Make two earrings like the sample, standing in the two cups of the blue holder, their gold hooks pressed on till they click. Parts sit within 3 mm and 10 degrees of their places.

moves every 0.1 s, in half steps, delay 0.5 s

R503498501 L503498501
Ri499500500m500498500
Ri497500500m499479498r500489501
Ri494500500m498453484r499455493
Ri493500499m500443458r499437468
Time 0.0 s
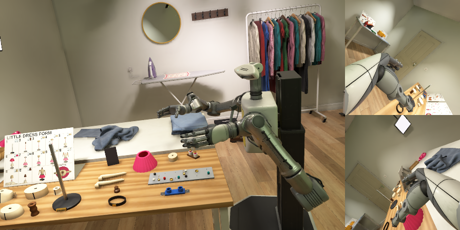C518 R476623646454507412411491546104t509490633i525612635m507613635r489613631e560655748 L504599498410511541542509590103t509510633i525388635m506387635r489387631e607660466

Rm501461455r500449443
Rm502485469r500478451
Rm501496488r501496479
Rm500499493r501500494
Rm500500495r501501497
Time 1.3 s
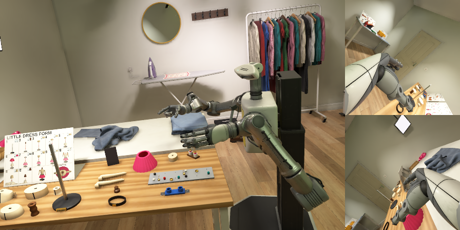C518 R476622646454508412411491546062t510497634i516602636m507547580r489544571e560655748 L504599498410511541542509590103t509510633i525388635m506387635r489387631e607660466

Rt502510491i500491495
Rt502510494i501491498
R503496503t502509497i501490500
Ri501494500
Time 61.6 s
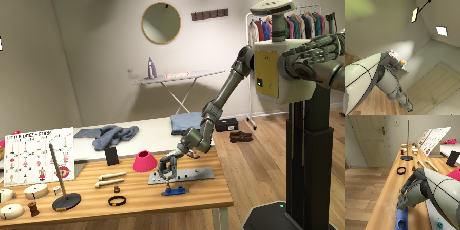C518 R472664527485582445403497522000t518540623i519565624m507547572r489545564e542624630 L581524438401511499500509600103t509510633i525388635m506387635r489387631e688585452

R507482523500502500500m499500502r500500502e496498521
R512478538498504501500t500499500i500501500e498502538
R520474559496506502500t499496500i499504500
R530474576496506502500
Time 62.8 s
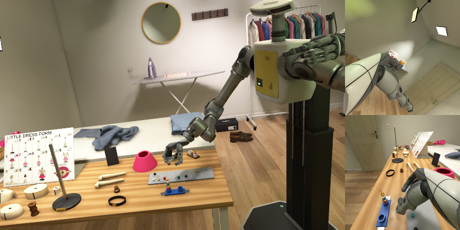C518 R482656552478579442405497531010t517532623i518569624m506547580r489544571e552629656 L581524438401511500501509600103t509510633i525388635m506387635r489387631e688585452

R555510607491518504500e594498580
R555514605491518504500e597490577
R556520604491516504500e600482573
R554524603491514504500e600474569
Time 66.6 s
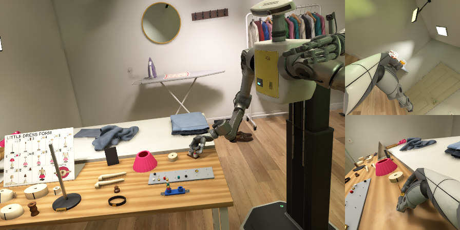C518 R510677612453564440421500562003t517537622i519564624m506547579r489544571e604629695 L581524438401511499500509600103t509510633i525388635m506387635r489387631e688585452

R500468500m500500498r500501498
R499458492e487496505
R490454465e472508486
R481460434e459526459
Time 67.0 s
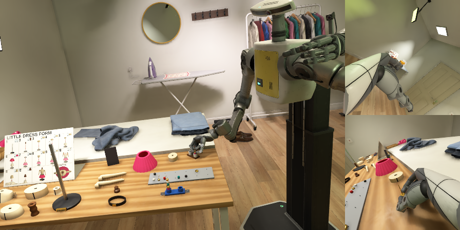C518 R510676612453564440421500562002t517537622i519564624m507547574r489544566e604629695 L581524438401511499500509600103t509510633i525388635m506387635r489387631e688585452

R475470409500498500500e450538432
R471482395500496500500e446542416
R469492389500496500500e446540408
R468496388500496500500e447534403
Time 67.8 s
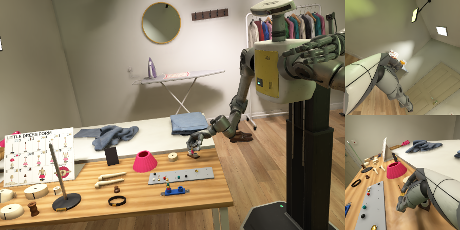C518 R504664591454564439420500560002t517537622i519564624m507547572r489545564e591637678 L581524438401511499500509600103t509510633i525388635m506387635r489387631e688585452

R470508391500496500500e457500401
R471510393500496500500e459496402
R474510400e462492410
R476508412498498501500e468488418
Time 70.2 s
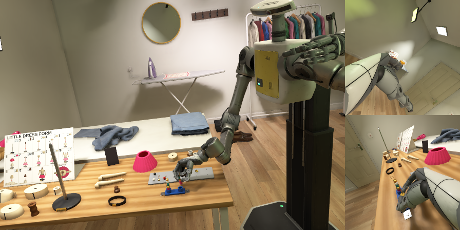C518 R486670529458564436417500555002t518538622i519564624m507547572r489545564e568639625 L581524438401511499500509600103t509510633i525388635m506387635r489387631e688585452

R497506493
R499508498501500502500
R501506502
R502506504
R501508502t499504499
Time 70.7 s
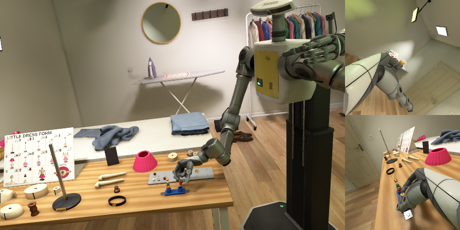C518 R486670527456564437417497555002t518538622i519564624m507547572r489545564e567638622 L581524438401511499500509600103t509510633i525388635m506387635r489387631e688585452

R501512502t499504499
R501512502t499504499i500495498
R503512501t499504499
R503512501t500503499i501497498
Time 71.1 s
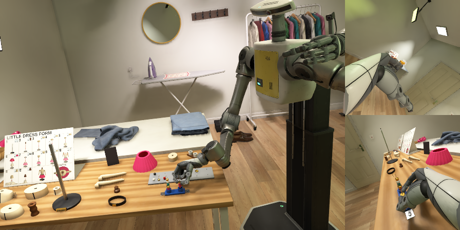C518 R485672526456564438417496555002t518538622i519564624m507547572r489545564e567638622 L581524438401511499500509600103t509510633i525388635m506387635r489387631e688585452

R502508504t500501500i501499500
R502504504t500499500i500501500
R501500502e492496501
Rt500499500i500501500
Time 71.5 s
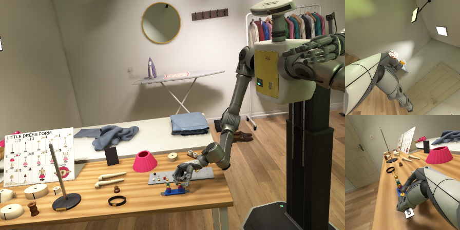C518 R485675526456564438417496555002t517537622i519564624m507547572r489545564e567638621 L581524438401511499500509600103t509510633i525388635m506387635r489387631e688585452

Rt500499500i500501500
Rt500497500i500503500
Rt499495500i499504500
Rt499494500
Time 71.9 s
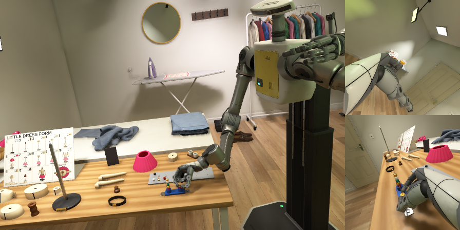C518 R485677526456564438417496555004t517536622i519565624m507547572r489545564e567638621 L581524438401511499500509600103t509510633i525388635m506387635r489387631e688585452

hold
R504494505t500499500m500500502r500500502
R506488508t500501500i500500499m500500505r500499504
R513480521502500499500t500502500m500500506r500499505
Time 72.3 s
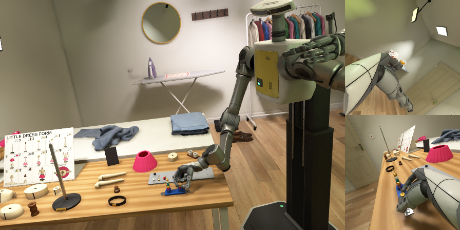C518 R485677526456564438417496555007t517535622i519568624m507547572r489545564e566637621 L581524438401511499501509600103t509510633i525388635m506387635r489387631e688585452

R523476534504500498500i500498499m500500506r500499505
R534470551508500494500t500502499i500497499
R544466564513500490500t500503499i501495499m500500499r500500499
R550468579519500488500t500501500i500499500m500500501r500500501e526514556
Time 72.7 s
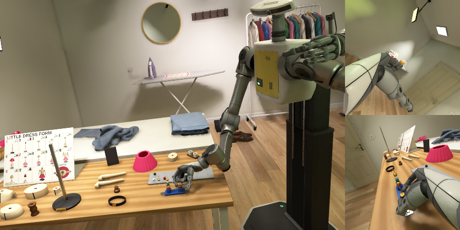C518 R485676527456564438417496555012t516530622i518570624m507547573r489545565e566638622 L581524437401511499500509600103t509510633i525388635m506387635r489387631e688585452

R554474588522502486500t500503499i500498499m500500499r500500499e524510557
R554484592524502484500t500500501i500502501m500500502r500500502e526508556
R551494591524502484500r500500501e526506552
R544506586522500486500e525506550
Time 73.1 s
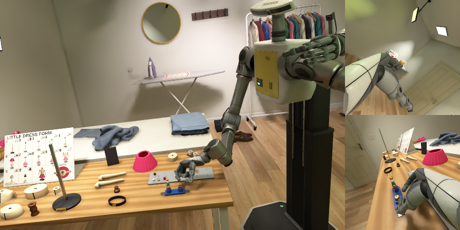C518 R491671535458568441417496555009t517532622i518568623m507547580r489543571e571641631 L581524438401511500501509600103t509510633i525388635m506387635r489387631e688585452

R539514577519500488500t500499500e523504545
R528518562513502490500e520502537
R519518546508502494500
R512518528507500497500
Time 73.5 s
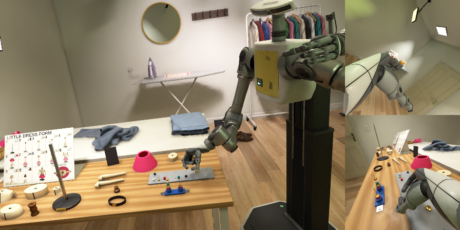C518 R502667553465580452417497555007t517534622i519568623m507546579r489543571e577643644 L581524438401511500501509600103t509510633i525388635m506387635r489387631e688585452

R507512517
R506506508
R504502505
R501500502
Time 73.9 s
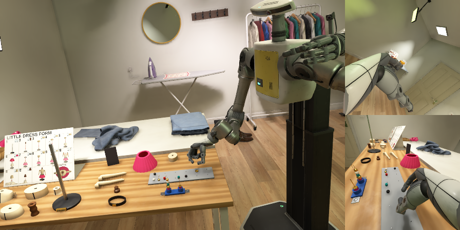C518 R509670568471588462417497555009t517533622i519569624m507547580r489543571e581643652 L581524438401511499501509600103t509510633i525388635m506387635r489387631e688585452

R501500502
hold
hold
hold
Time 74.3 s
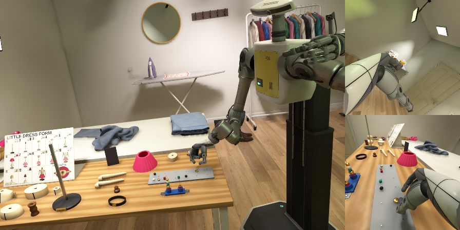C518 R510673571472589464416496555009t517533622i519569624m507547580r489543571e582643654 L581524437401511499500509600103t509510633i525388635m506387635r489387631e688585452

R495516489
R488534477
R489536479
R494526490t500502500i499498500e492498490
R498514496t501505500i500495500
R501506502i501494500
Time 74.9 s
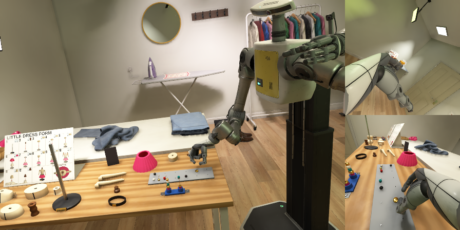C518 R510673571472589464416496555009t517533622i519569624m507547580r489543571e582643653 L581524438401511499500509600103t509510633i525388635m506387635r489387631e688585452

Rt501505500i501494500
Rt501505500i501494500
Rt500502499i500497498
Rt500503498i500497497m500500497r500500497
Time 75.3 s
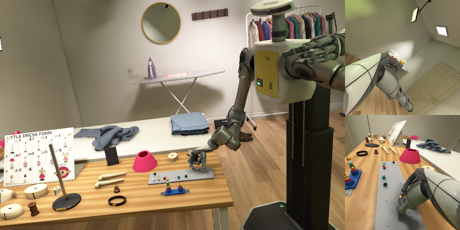C518 R508680567472589464417496555007t517534622i518568624m507547580r489543571e581643650 L581524437401511499500509600103t509510633i525388635m506387635r489387631e688585452

hold
Rt500503499m500500496r500500497
R501498502m500500497r500501497
R501492502
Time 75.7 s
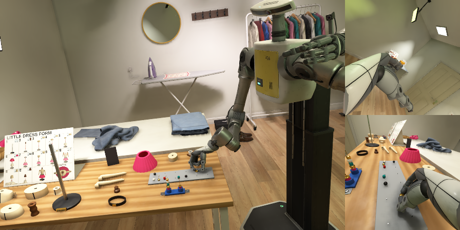C518 R508680567472589464416496555001t517538623i519563625m507547580r489543571e581643650 L581524438401511499500509600103t509510633i525388635m506387635r489387631e688585452

R500484500
R498472496m500501499
R496460491
R487452475e474496470
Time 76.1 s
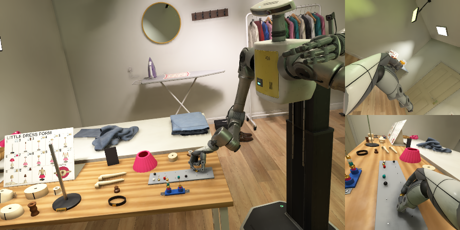C518 R508680567472589464416496555002t517537622i519564624m507547576r489543568e581643650 L581524438401511499500509600103t509510633i525388635m506387635r489387631e688585452

R475448456e462494451
R465450437e454488430
R458458424e451484419
R455466417e449478413
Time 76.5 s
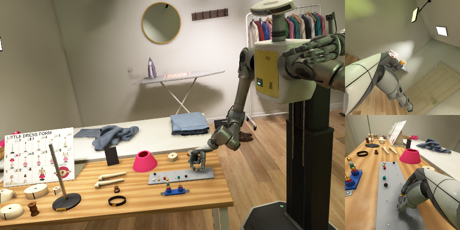C518 R508676566472589464416496555002t517537622i519563624m507547574r489544566e580643649 L581524438401511499500509600103t509510633i525388635m506387635r489387631e688585452

R455472417e453474413
R458478424e459472422
R463484433e463470431
R471490447e460470452
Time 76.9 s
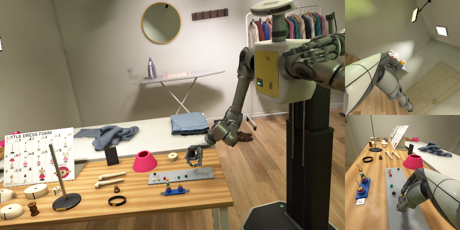C518 R502667555472589464416496555002t517537622i519563624m507548574r489544566e571641636 L581524438401511499500509600103t509510633i525388635m506387635r489387631e688585452

R477494460e457470470
R484496476e468478481
R490496487
R497498493
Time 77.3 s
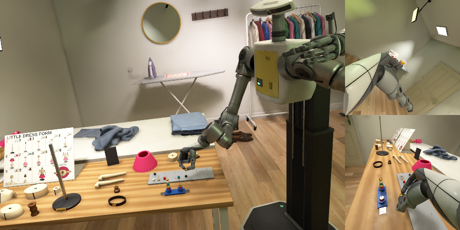C518 R492662539472589464417496555002t517537622i519563624m507548574r489544566e563635620 L581524437401511499500509600103t509510633i525388635m506387635r489387631e688585452

hold
hold
R501498502
hold
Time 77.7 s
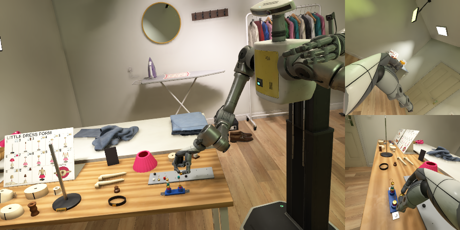C518 R488661531472589464417496555002t517537622i519563624m507548574r489544566e557631615 L581524438401511499500509600103t509510633i525388635m506387635r489387631e688585452

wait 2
R495500493497500497500e489492494
R488502488496500495500e480486489
R488502488497500497500e477484492
R492502492e481488497
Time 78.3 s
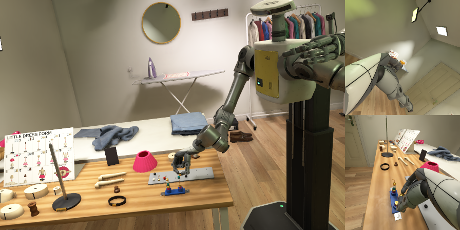C518 R487661530472589464416496555002t517537622i519563624m507548574r489544566e556631614 L581524438401511499500509600103t509510633i525388635m506387635r489387631e688585452

R497504499e488492498
R501504502
R501504502499500498500
R501506502
hold
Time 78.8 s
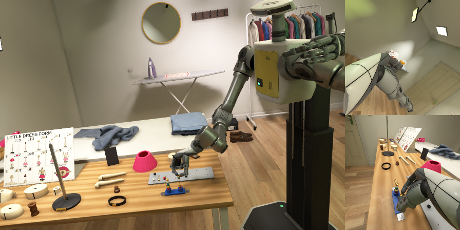C518 R485662527474589462417499555002t517537622i519563624m507548574r489544566e553628613 L581524437401511499500509600103t509510633i525388635m506387635r489387631e688585452

hold
hold
hold
hold
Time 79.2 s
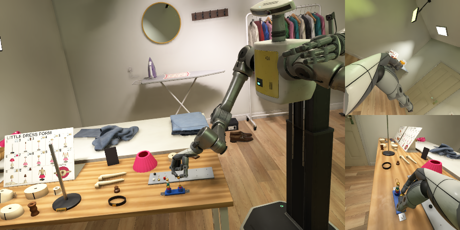C518 R485663527475589462416500555002t517537622i519563624m507548574r489544566e552628613 L581524438401511499500509600103t509510633i525388635m506387635r489387631e688585452

R501506502
R501514502
R503520501
R503522501
R503524503
R502524504
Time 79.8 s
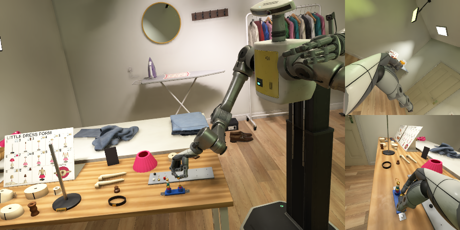C518 R485664527475589462416500555002t517537622i519563624m507548574r489544566e552628613 L581524438401511499500509600103t509510633i525388635m506387635r489387631e688585452

R501520502
R503514501t500503499i501498500
R503508501t500501500i500499500
Rt500499500i500501500
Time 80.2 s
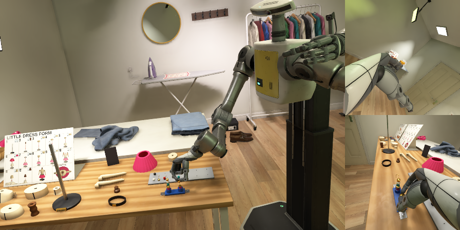C518 R485669527475589462417500555002t517537622i519563624m507548574r489544566e554629613 L581524438401511499500509600103t509510633i525388635m506387635r489387631e688585452

R501500502
Rt500498500i500502500
Rt499496500i499504500m500500502r500499502
Rr500499504
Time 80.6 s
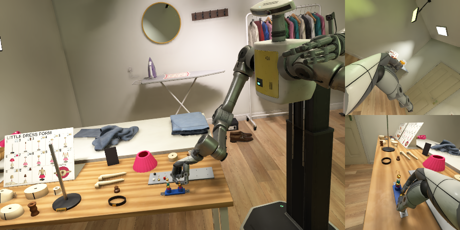C518 R485673527475589462417500555002t517537622i519563624m507548574r489544566e555629613 L581524438401511499500509600103t509510633i525388635m506387635r489387631e688585452

Rm500500502
Ri500501500m500500502r500500503
R504494505m500500502
R506490508m500500502
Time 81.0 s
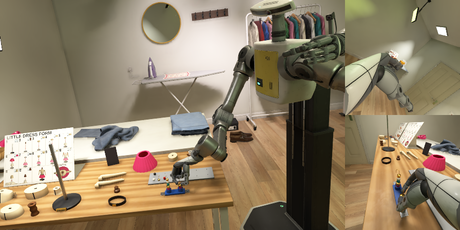C518 R485673527475589462416500555006t517535622i519566624m507548575r489544567e555629613 L581524438401511499500509600103t509510633i525388635m506387635r489387631e688585452

R512484519498502501500m500500502
R518478532497508503500t500501500
R521478550495518504500m500500502e514516529
R520484563496526506500e519520531
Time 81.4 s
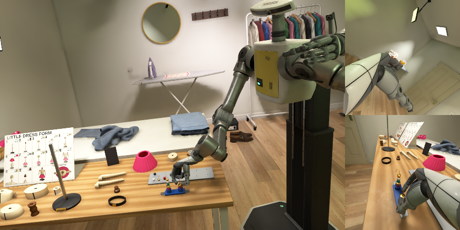C518 R485673527475589462416500555009t517533622i518568624m507547577r489543571e555629613 L581524438401511499500509600103t509510633i525388635m506387635r489387631e688585452

R514494570494532507500e527520528
R507502575492534508500e530520524
R501508571492534508500e528516521
R497514566494530507500e522514517
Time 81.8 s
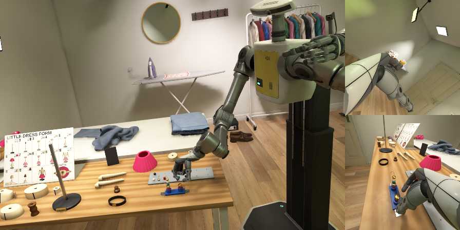C518 R488669533471588462420500560009t517533622i518569624m507547580r489543571e557632618 L581524438401511500501509600103t509510633i525388635m506387635r489387631e688585452

R494516552496524506500e514510514
R492516542497518503500
R494512528499512503500
R497510519
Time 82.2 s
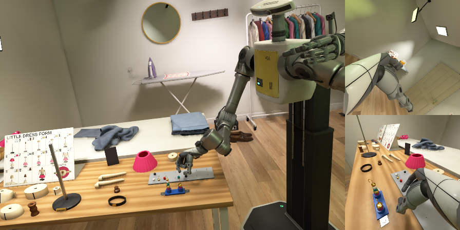C518 R489669547459584465435500576008t517534622i518569624m507547580r489543571e563636624 L581524438401511499501509600103t509510633i525388635m506387635r489387631e688585452

R500506511500504500500
R500504506
hold
hold
